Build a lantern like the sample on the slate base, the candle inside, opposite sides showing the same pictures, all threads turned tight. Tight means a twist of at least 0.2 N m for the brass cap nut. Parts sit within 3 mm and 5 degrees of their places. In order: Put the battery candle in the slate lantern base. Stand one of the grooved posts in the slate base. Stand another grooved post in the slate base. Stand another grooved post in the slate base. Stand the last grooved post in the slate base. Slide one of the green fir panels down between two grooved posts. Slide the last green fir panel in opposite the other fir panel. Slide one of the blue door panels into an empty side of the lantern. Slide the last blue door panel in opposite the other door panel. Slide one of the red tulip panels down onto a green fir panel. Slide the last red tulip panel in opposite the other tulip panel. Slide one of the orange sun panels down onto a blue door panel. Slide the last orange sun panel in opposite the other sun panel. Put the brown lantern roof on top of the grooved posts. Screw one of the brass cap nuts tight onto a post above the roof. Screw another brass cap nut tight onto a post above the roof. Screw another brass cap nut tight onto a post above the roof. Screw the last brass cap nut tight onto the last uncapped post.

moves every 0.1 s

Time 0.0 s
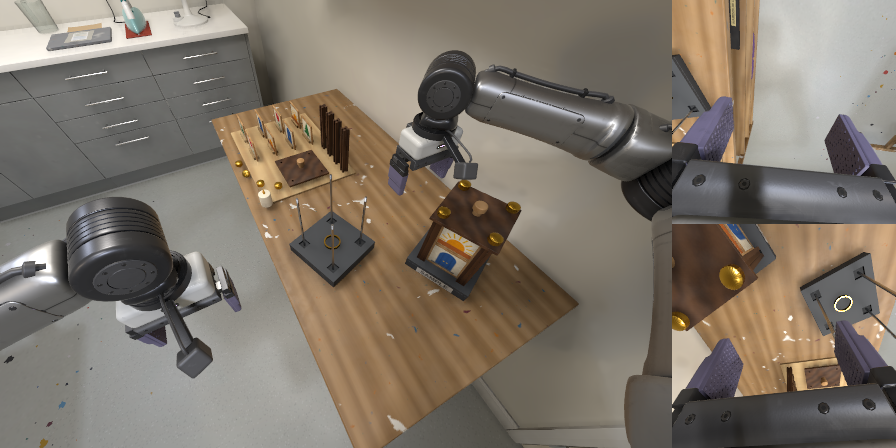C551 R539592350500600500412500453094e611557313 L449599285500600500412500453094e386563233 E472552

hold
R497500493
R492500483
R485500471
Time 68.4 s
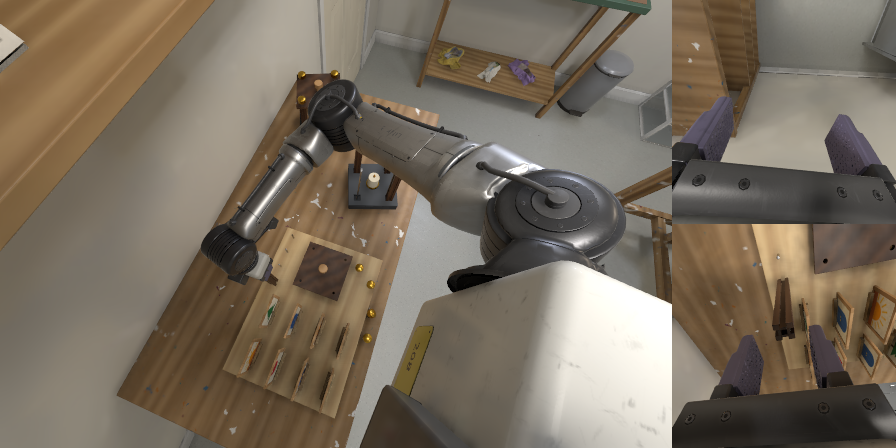C569 R452666285501600500594500466049e504601345 L414647135500600500453500412094e466566082 E438568

hold
R500511500
R500521500
R501527500
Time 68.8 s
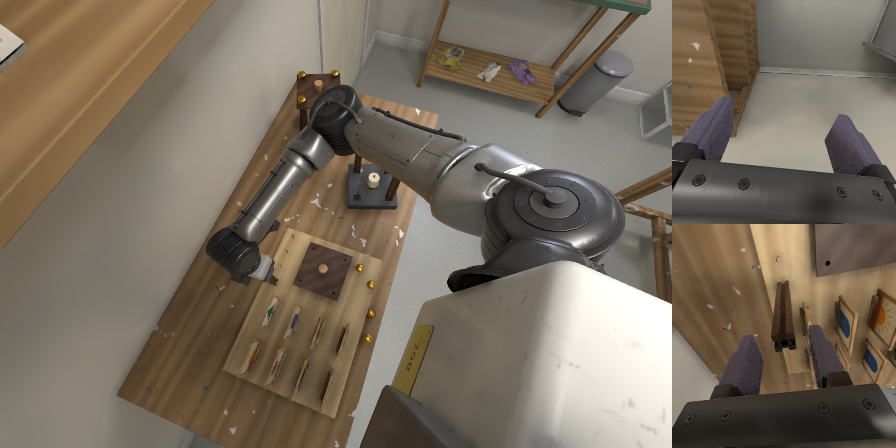C569 R452671285501600500594499466049e504603344 L414647135500600500453500412094e466566082 E438568

R500524500500500501500
R500520500
R500515500e499504497
R500508500
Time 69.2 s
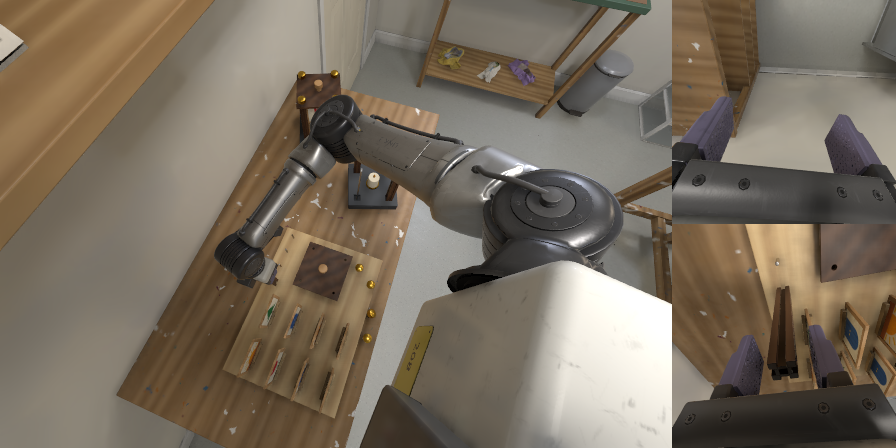C569 R452679285500600500594500466049e504607342 L414647135500600500453500412094e466566082 E438568

hold
hold
R500500500500500500460
R500500500500500500460
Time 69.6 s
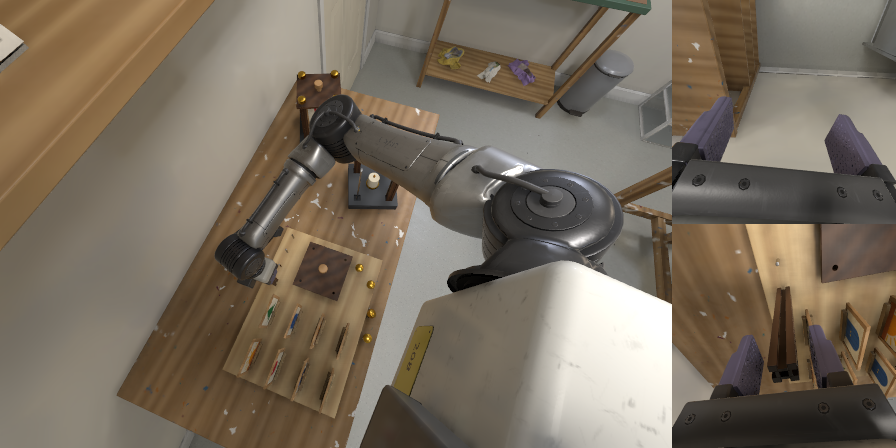C569 R452679285500600500594500466049e504607342 L414647135500600500453500412094e466566082 E438568

R500500500500500500460
hold
R500500500500500500460
R500500500500500500464
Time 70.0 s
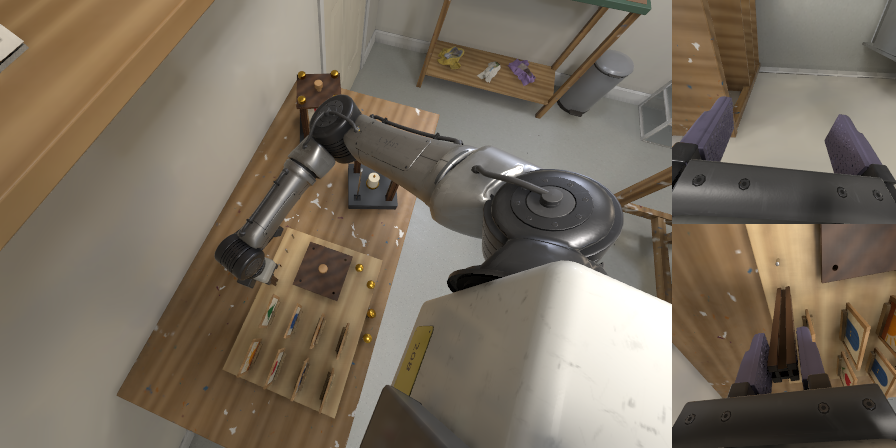C569 R452679285500600500594500466027e504607342 L414647135500600500453500412094e466566082 E438568

hold
hold
hold
hold
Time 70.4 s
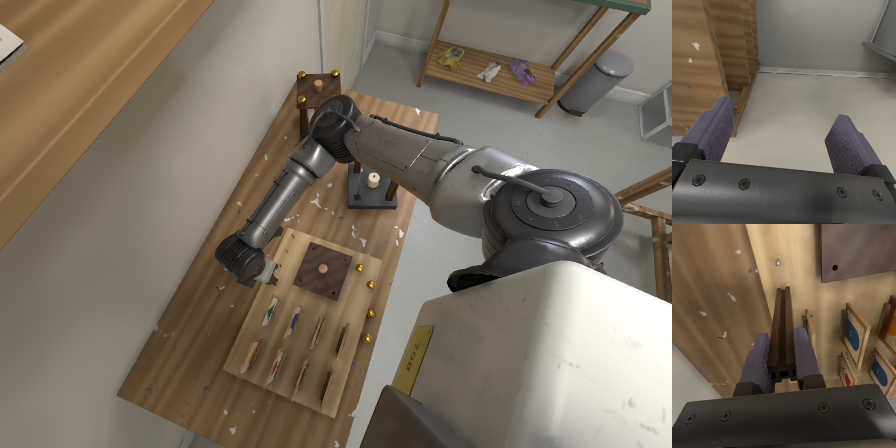C569 R452679285500600500594500466022e504607342 L414647135500600500453500412094e466566082 E438568

R500486500
R500473500
R501465502
R504467505500499500500
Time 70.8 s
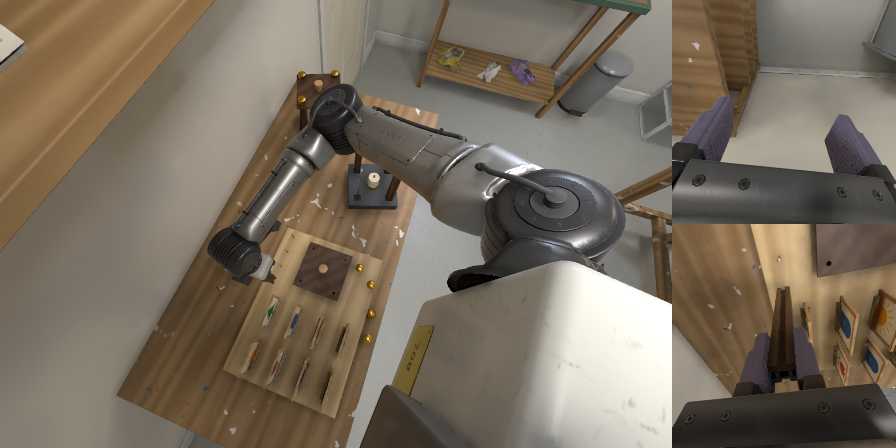C569 R453669285500600500594500466022e504603344 L414647135500600500453500412094e466566082 E438568

R513466515500497500500
R522466527500496499500
R530468535500495499500
R532470538500495500500
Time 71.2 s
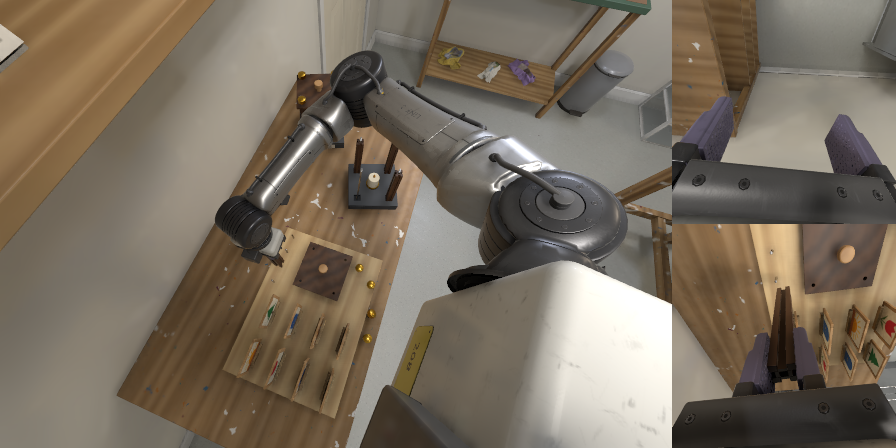C569 R460656294500600500596500470022e514594354 L414647135500600500453500412094e466566082 E438568

R534472539500495500500e547474527
R534473540500495499500e549473524
R535475540500494499500e553476520
R535476540500494500500e557478516
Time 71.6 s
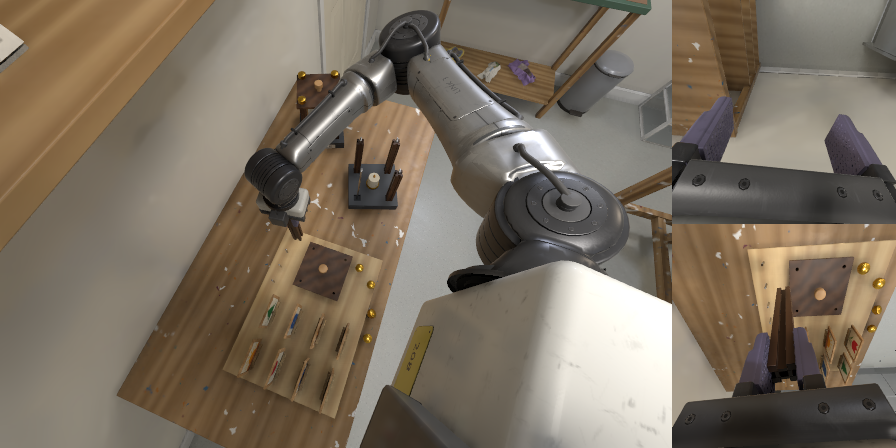C569 R475645311500600500598500478022e535583364 L414647135500600500453500412094e466566082 E438568

R535477541500495500500e558479511
R535478541500495500500e559478507
R535478542500495499500e558482502
R536479541500495499500e559484498
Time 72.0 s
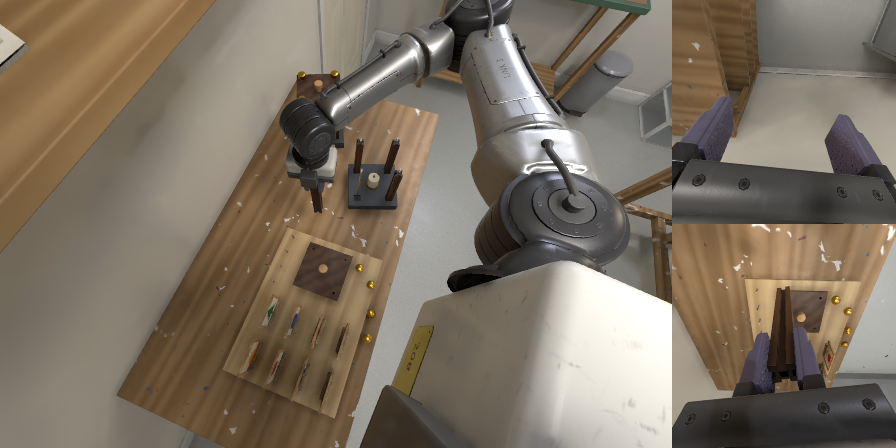C569 R491635330500600500599500486022e560575367 L414647135500600500453500412094e466566082 E438568

R536480542500495500500
R536480542500494500500
R536482542501494500500
R535484542501495500500
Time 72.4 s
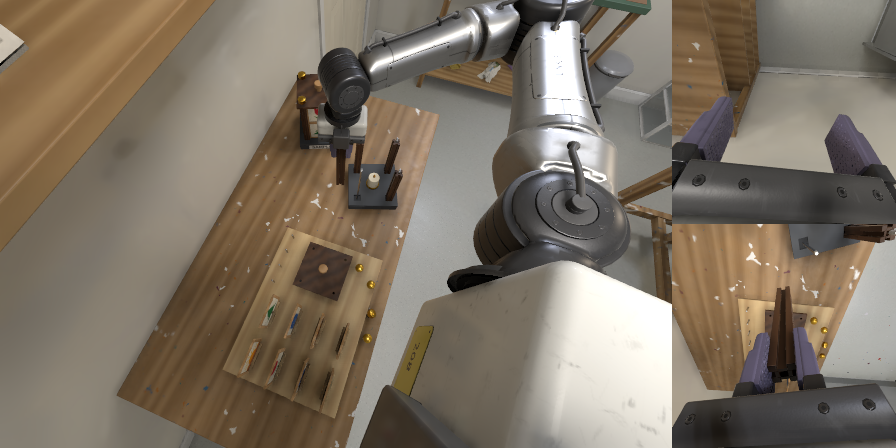C569 R504627345500600500600500494022e583569363 L414647135500600500453500412094e466566082 E438568

R530491535500496500500
R522497526500497500500
R512500514
hold
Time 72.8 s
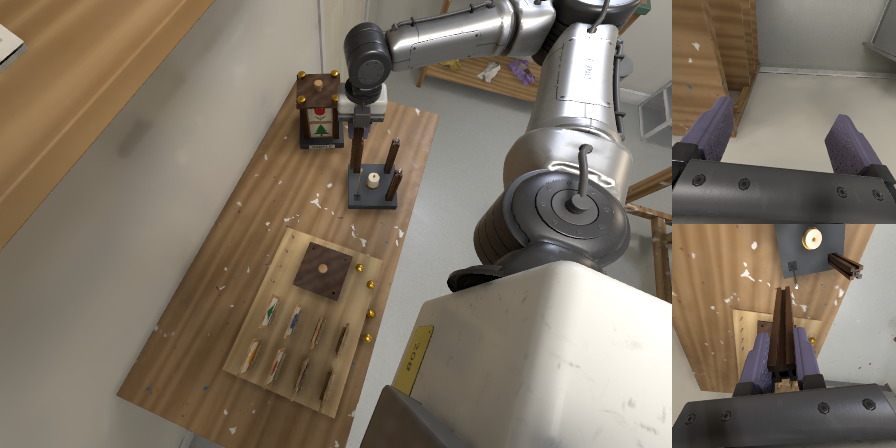C569 R514625356499600500600501498022e595567358 L414647135500600500453500412094e466566082 E438568

hold
hold
hold
R507501500
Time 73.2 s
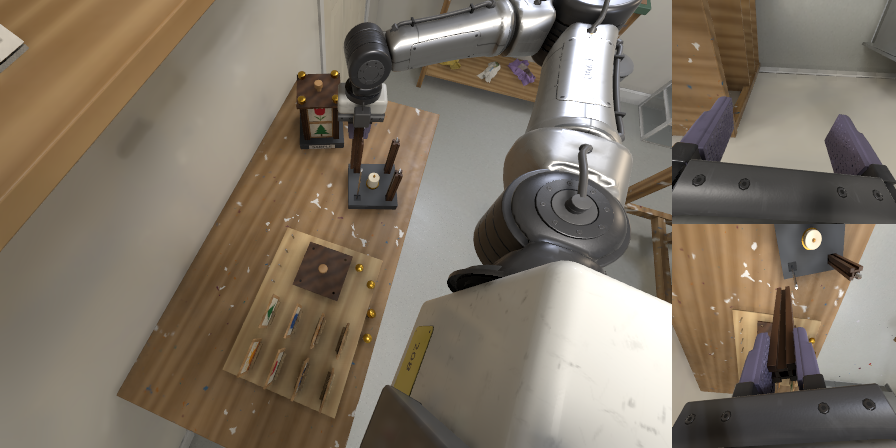C569 R514625356499600500600501498022e595567358 L414647135500600500453500412094e466566082 E438568

R514503500
R516505500
R511505500
R505505500
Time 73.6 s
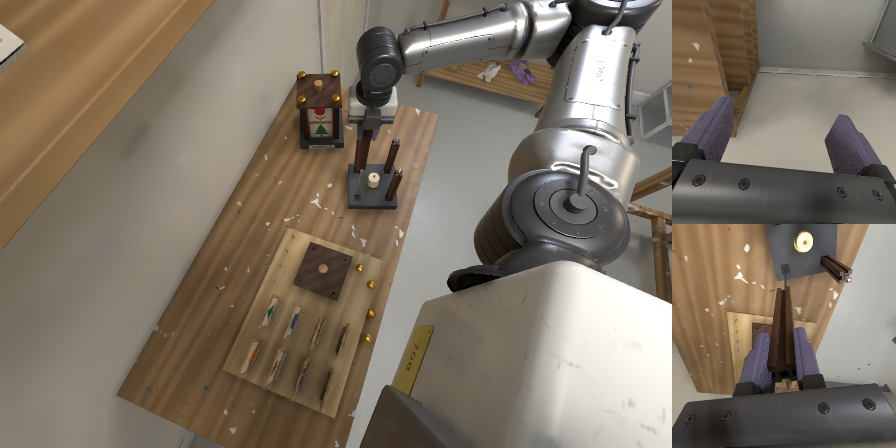C569 R520627356499600500600501498022e600567356 L414647135500600500453500412094e466566082 E438568

R502506500
R500506500
R500506500
hold
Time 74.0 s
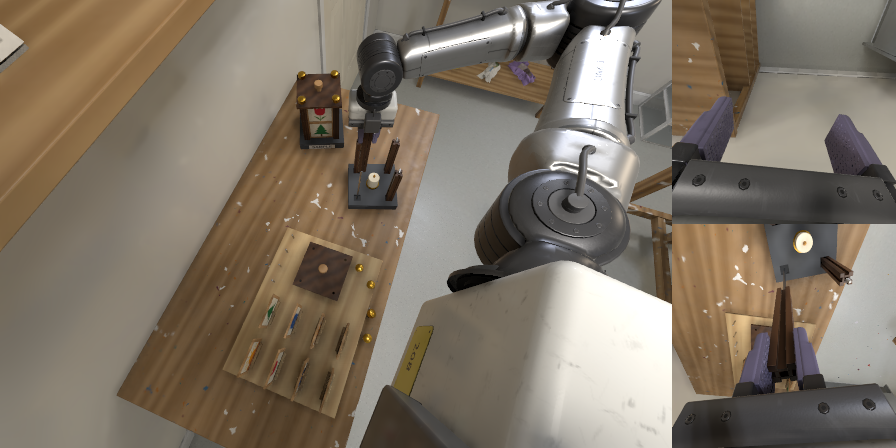C569 R520629356499600500600501498022e600567356 L414647135500600500453500412094e466566082 E438568

hold
hold
R498502498501500499500
R496505497
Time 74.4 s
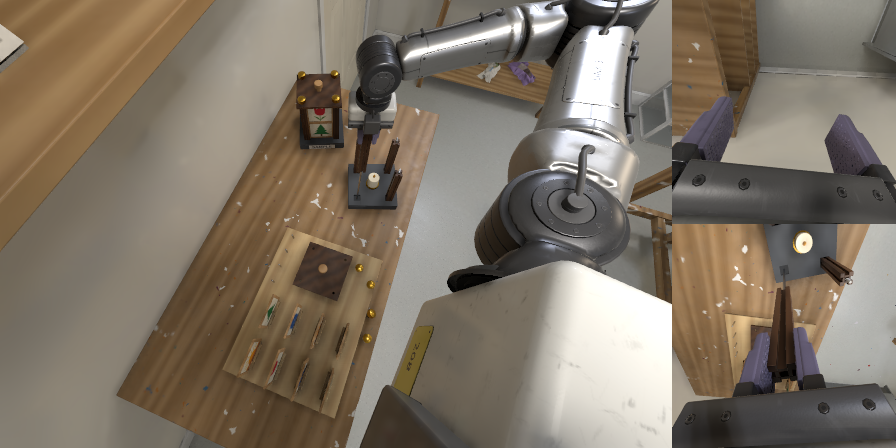C569 R520630356500600501600500498022e600567356 L414647135500600500453500412094e466566082 E438568

R497508497501500499500
R499510499
R501514501499500501500
R502519503498500502500
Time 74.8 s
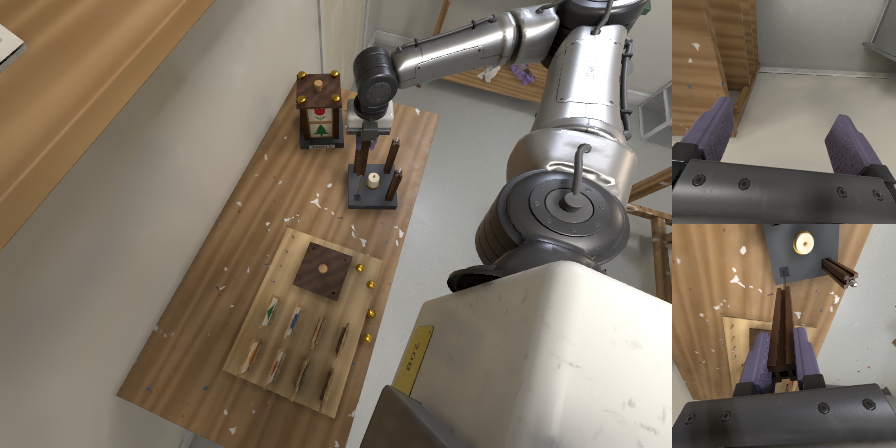C569 R519634356501600501600499498022e598568357 L414647135500600500453500412094e466566082 E438568

R502528502
R501536501
R500544500
R500548500
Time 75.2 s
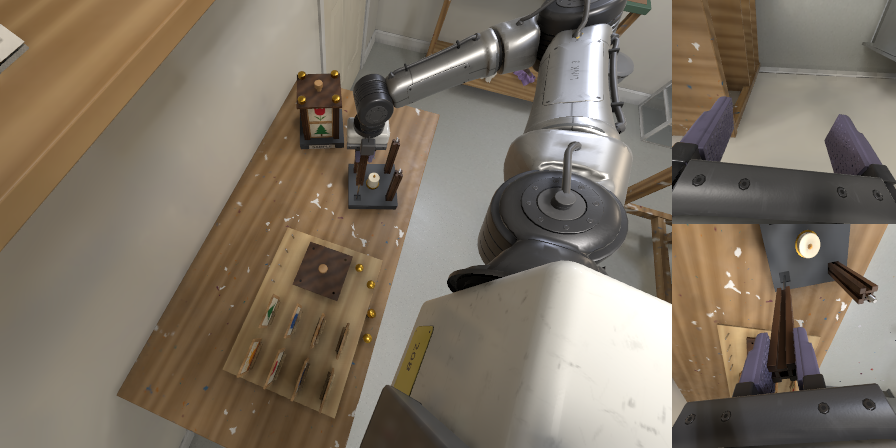C569 R520648356500600500600500498022e595569358 L414647135500600500453500412094e466566082 E438568

R500548500
R500545500
R500538500
R500530499
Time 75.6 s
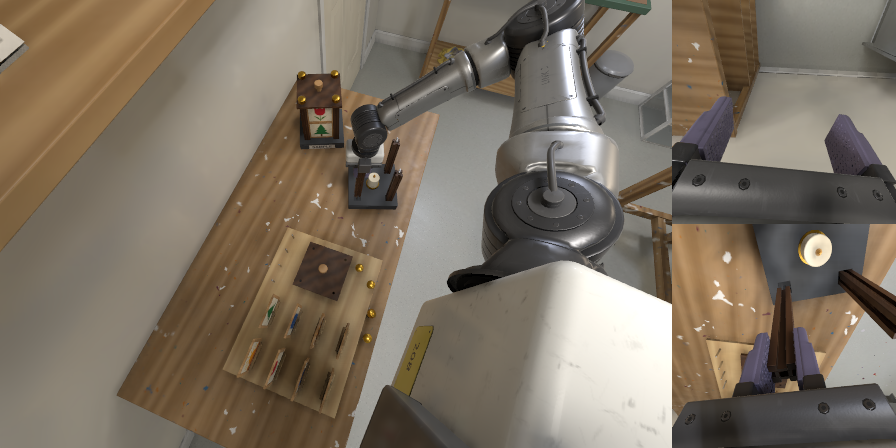C569 R520669356499600500600501498022e587575361 L414647135500600500453500412094e466566082 E438568

R500521499e487505504
R499515499499500500500
R498510499
R499509499
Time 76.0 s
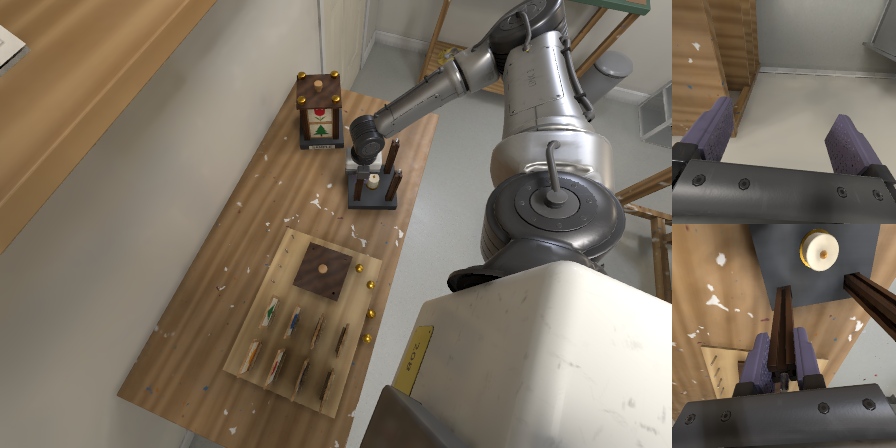C569 R520675356500600500600500498022e583577362 L414647135500600500453500412094e466566082 E438568

R499505499
hold
hold
R499500499500500500516
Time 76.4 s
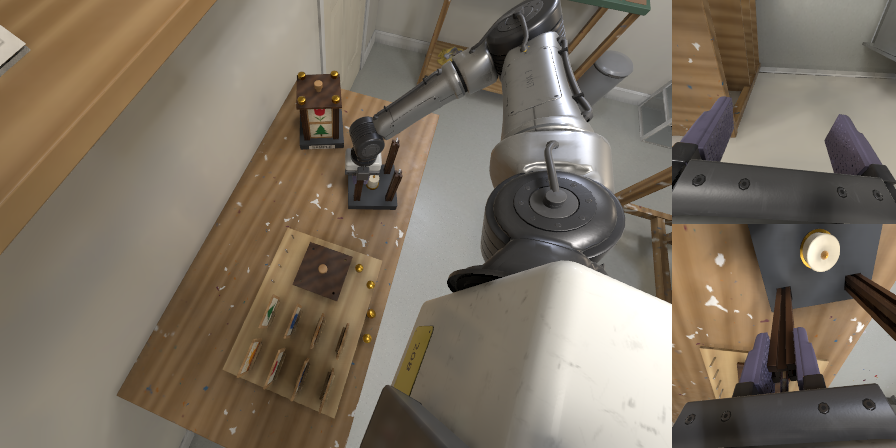C569 R520676356500600500600500498022e582577363 L414647135500600500453500412094e466566082 E438568

hold
hold
hold
R500500500
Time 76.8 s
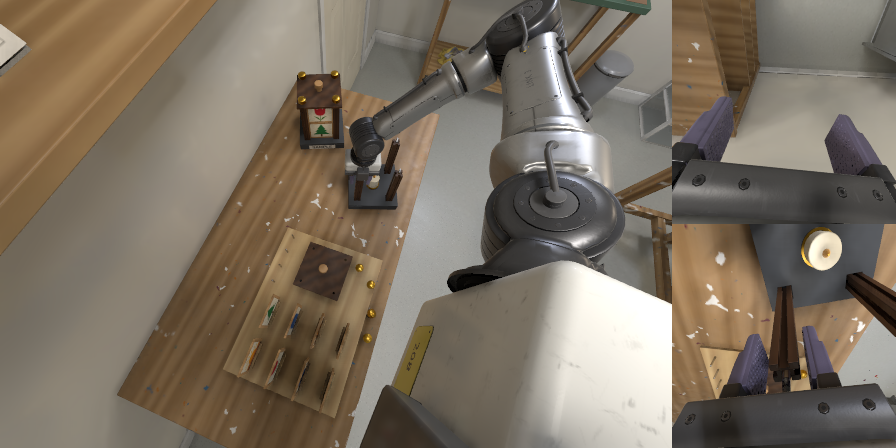C569 R519676356499600500600501498037e582578363 L414647135500600500453500412094e466566082 E438568

hold
hold
hold
R500487500
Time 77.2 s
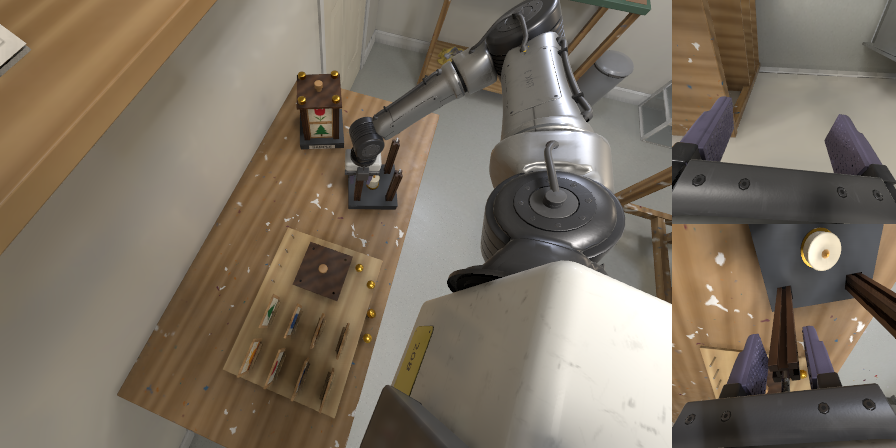C569 R519676356500600500600500498038e582578363 L414647135500600500453500412094e466566082 E438568

R500474500
R500466500
R498467497500501500486
R491471487
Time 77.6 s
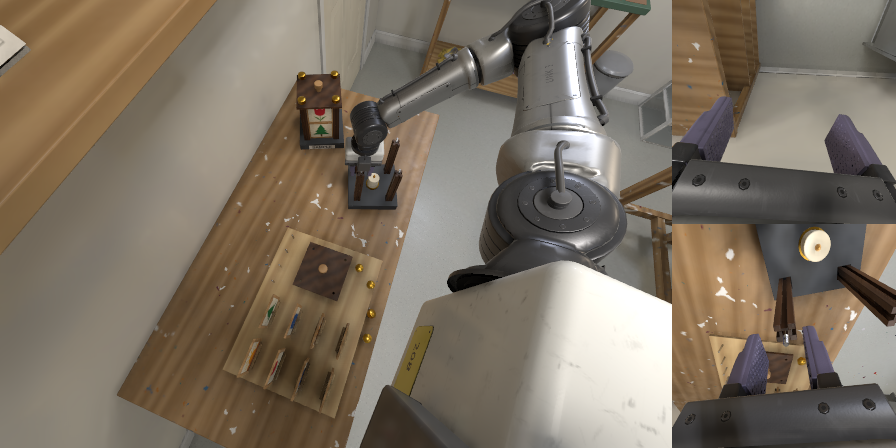C569 R519664355499600500600501497038e588574361 L414647135500600500453500412094e466566082 E438568

R483478476499503500500
R474486465499504500500
R469493458500504500500
R468499454500504500500
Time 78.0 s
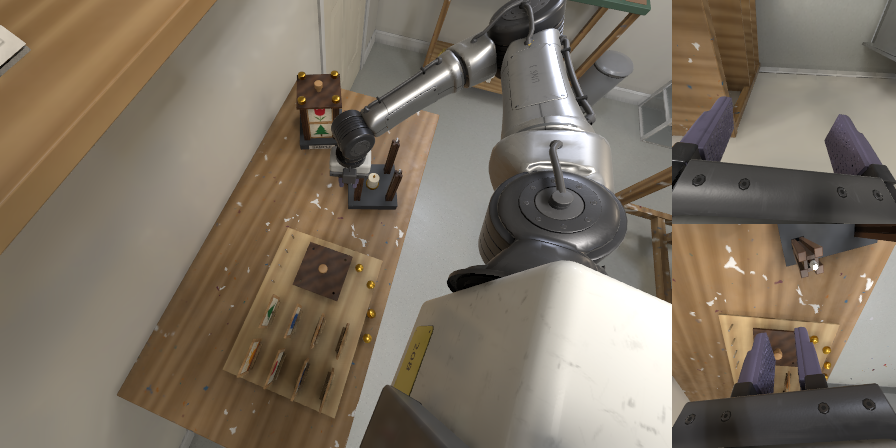C569 R510657342499600500600501493024e581576363 L414647135500600500453500412094e466566082 E438568

R468503454500504500500e451514509
R468505454500504500500
R467507455500504500500
R468509454500505500500
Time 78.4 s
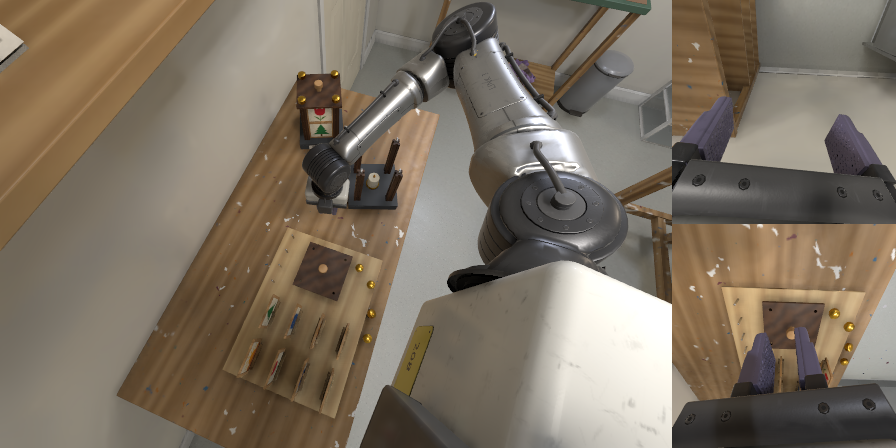C569 R495659321499600500599501486024e559582366 L414647135500600500453500412094e466566082 E438568

R468510454500505500500
R468511455500504500500
R468512456499504500500
R468513456499504500500e445520481
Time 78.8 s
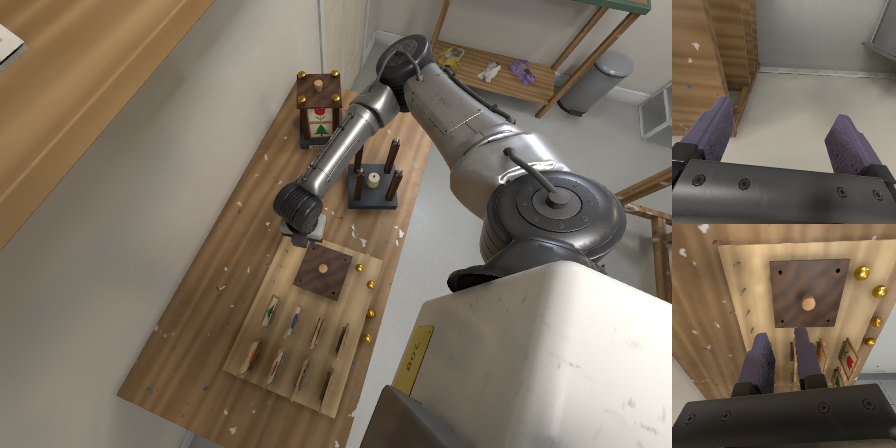C569 R481664302500600500598500479024e536592362 L414647135500600500453500412094e466566082 E438568

R469514456500505500500
R469514456500505500500
R470516455500504500500
R470517457500504500500
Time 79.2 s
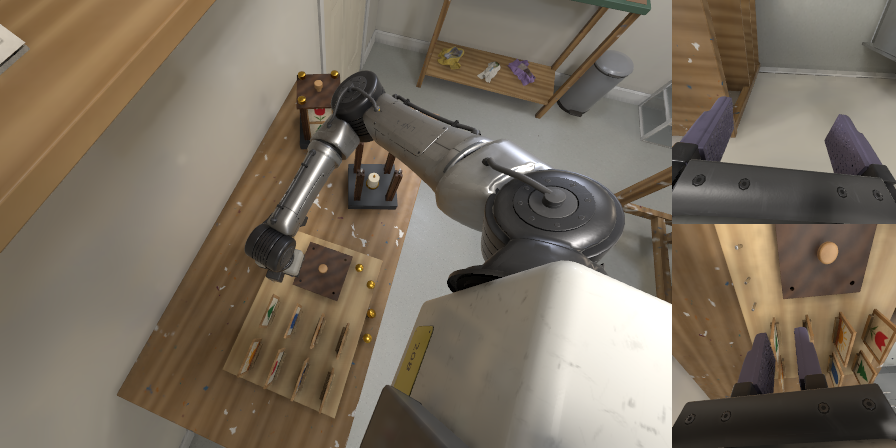C569 R468670284500600500596500473024e515602351 L414647135500600500453500412094e466566082 E438568

R469519457500504500500
R470521458500505500500
R472523460500504500500
R478524469500503501500
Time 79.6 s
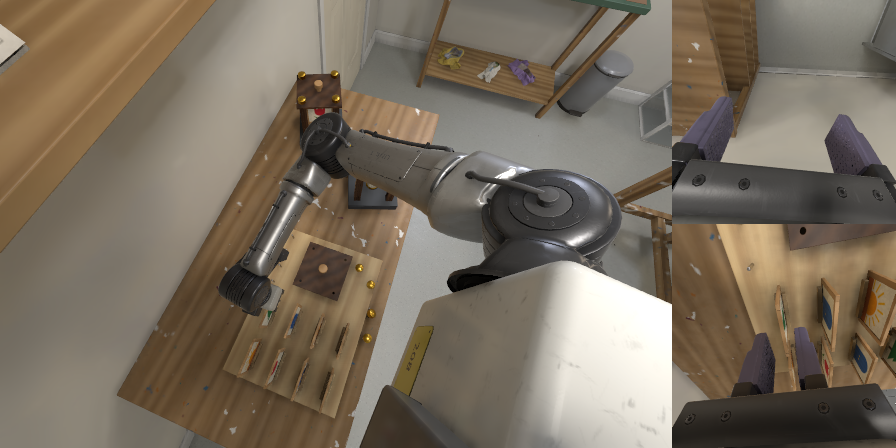C569 R456679267501600500595499467024e500611335 L414647135500600500453500412094e466566082 E438568

R486522480500503501500
R494514492
R498505498
hold
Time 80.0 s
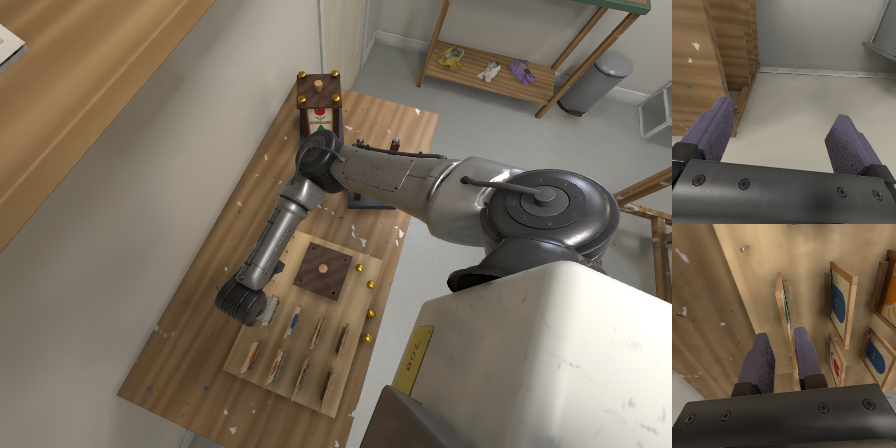C569 R453684264500600500594500465024e497615329 L414647135500600500453500412094e466566082 E438568

hold
R500515500e500504497
R500529500e501510492
R501531499
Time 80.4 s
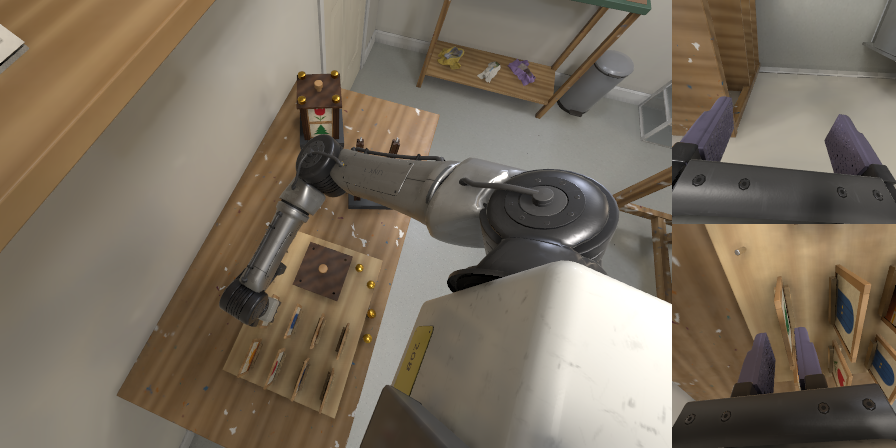C569 R453690264500600500594500465024e497617327 L414647135500600500453500412094e466566082 E438568

R501523499
R500513501
hold
hold
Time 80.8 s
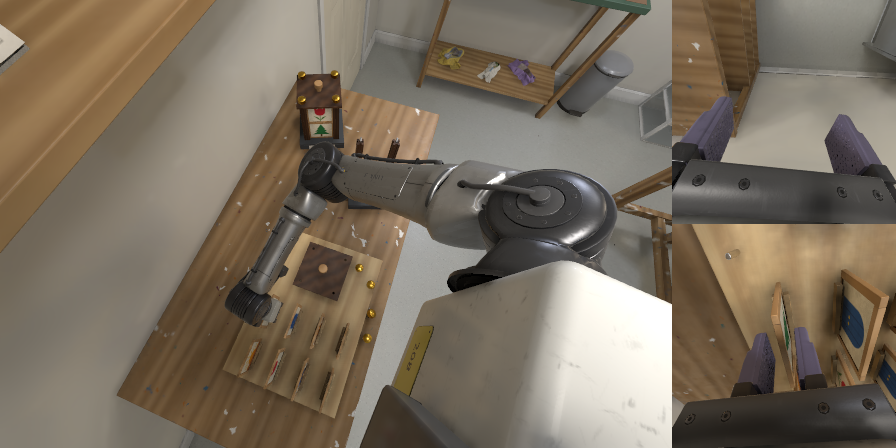C569 R454696264500600500594500465024e498620325 L414647135500600500453500412094e466566082 E438568

R500499500500500500477
hold
hold
hold
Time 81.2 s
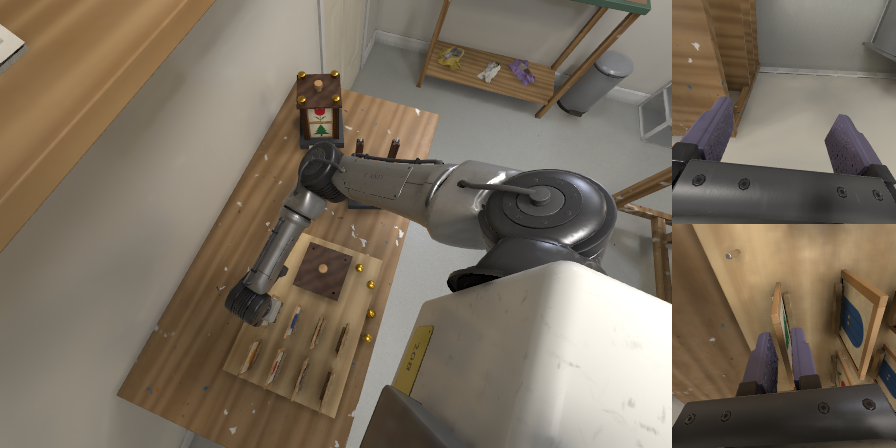C569 R454696264500600500594500465013e498620326 L414647135500600500453500412094e466566082 E438568

hold
hold
hold
hold
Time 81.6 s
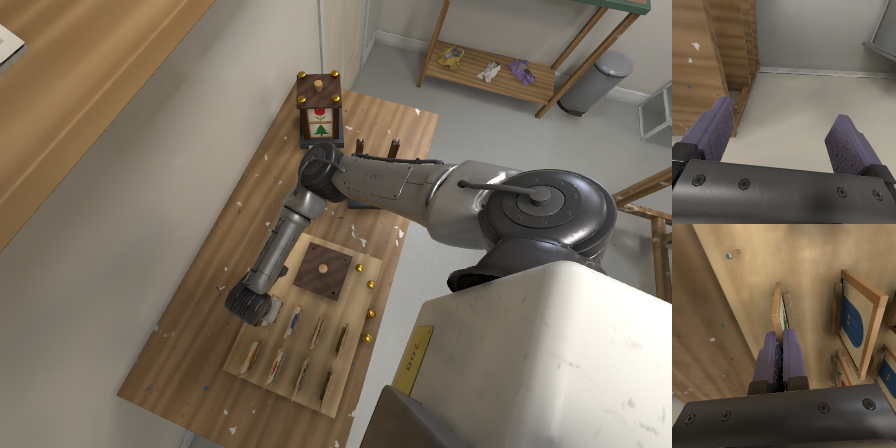C569 R454696264500600500594500465004e498620326 L414647135500600500453500412094e466566082 E438568

hold
hold
R500488499
R501476501
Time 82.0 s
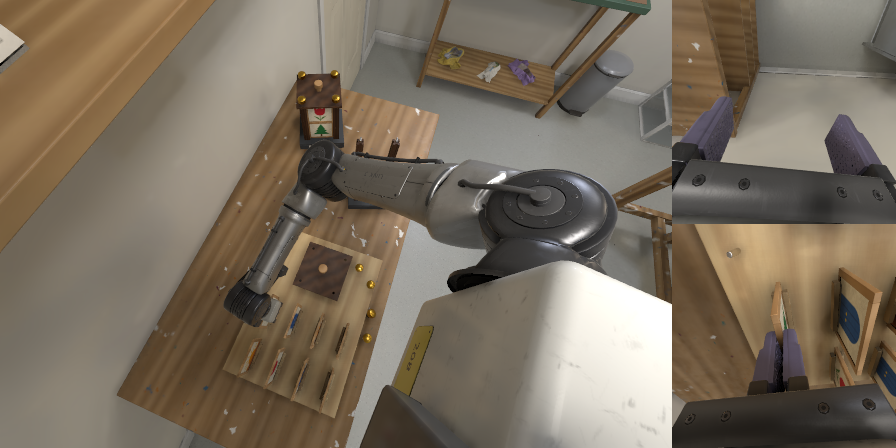C569 R454693263500600500594500465004e498620326 L414647135500600500453500412094e466566082 E438568

R505470507500499500500
R512472515500498500500
R522471525500497500500
R529471534500497499500
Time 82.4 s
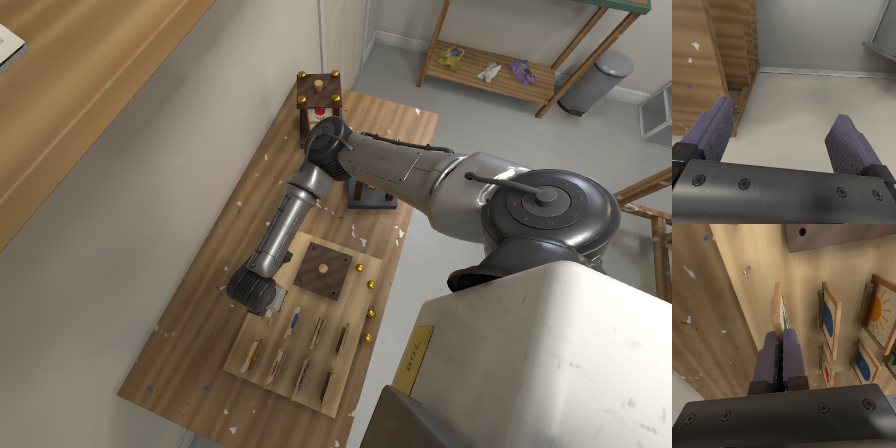C569 R458682269499600500595501468004e501613335 L414647135500600500453500412094e466566082 E438568

R533472539500496499500
R533474539500496500500e534474538
R534476539500497500500e538473536
R534476540500497499500
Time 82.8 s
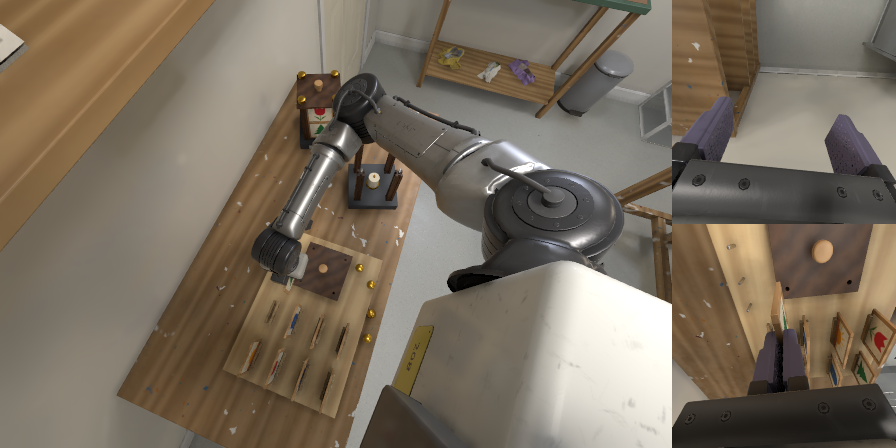C569 R474670287499600500596501473004e516603351 L414647135500600500453500412094e466566082 E438568

R535477540500496499500
R535478540500496499500
R536479541500497500500
R535479541500497500500
